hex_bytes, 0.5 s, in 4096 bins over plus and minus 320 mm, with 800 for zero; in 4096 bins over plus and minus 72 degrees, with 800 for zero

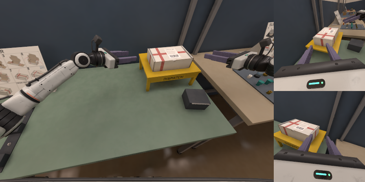R 421 323 543, -45 30 84, 88 0 47, 60. L -37 321 526, 73 30 61, 64 0 -77, 60. Base. Head 0 50. Camera 578, 0 76 64, 100 0 0

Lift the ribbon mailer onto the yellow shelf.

80A8097FE8008008008808068017FB800800800888800800800800800
